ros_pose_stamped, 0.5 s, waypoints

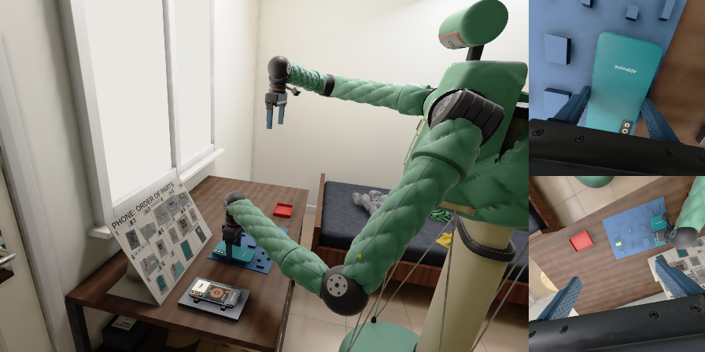R 681 81 504, 0 0 -100, 0 100 0, 110. L 724 317 30, 0 0 -100, -10 100 0, 76. Camera 262 1160 720, 36 -86 -36, -91 -41 6
right_pose: {position: {x: 0.6810, y: 0.0813, z: 0.5039}, orientation: {x: 0.000, y: -1.000, z: 0.001, w: 0.001}}
right_gripper: {position: 0.1100}
left_pose: {position: {x: 0.7239, y: 0.3171, z: 0.0296}, orientation: {x: 0.049, y: -0.999, z: 0.001, w: 0.000}}
left_gripper: {position: 0.0755}

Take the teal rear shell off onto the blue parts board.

right_pose: {position: {x: 0.6813, y: 0.0815, z: 0.5038}, orientation: {x: 0.000, y: -1.000, z: 0.001, w: 0.001}}
left_pose: {position: {x: 0.7232, y: 0.3180, z: 0.0228}, orientation: {x: 0.050, y: -0.999, z: 0.001, w: 0.000}}
left_gripper: {position: 0.0590}
